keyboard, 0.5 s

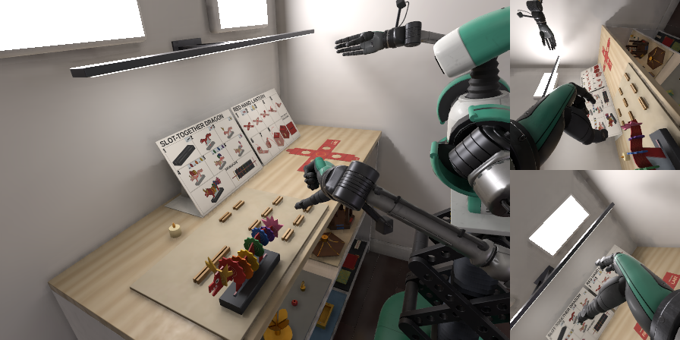R 313 88 1171, -99 14 -8, -7 2 100, 96, tips 15 -12 123, 21 106 124, 4 106 125, -13 107 122, -28 104 102. L 86 363 606, -60 64 49, -50 18 -85, 39, tips 15 -10 125, 15 -84 126, 7 -43 75, -10 -40 66, -22 -39 60. Base. Camera 580, -4 43 90, 100 10 0

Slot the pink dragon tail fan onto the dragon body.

esc
